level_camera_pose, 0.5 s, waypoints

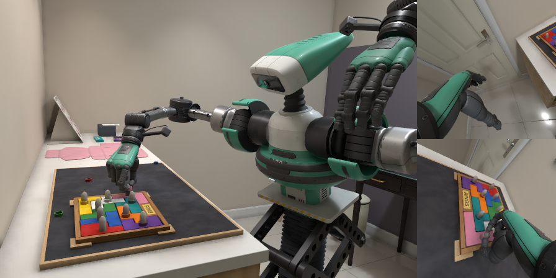R -225 302 871, 0 100 0, -20 0 -98, 8, tips 18 30 107, 18 62 108, 7 45 65, -10 42 57, -22 41 52. L 245 40 491, 0 100 0, 77 0 63, 96, tips 15 12 123, 21 -106 124, 4 -106 125, -13 -107 122, -28 -104 102. Base. Camera 348, 1 16 99, 100 -4 0
R444576468500600500480500402008t500500500i500500500m500500500r500500500l500500500 L561510373500600500577500563096t500500500i500500500m500500500r500500500l500500500 B500500500

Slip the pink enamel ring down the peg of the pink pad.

R444580468500600500480500402000t500502499i501495498
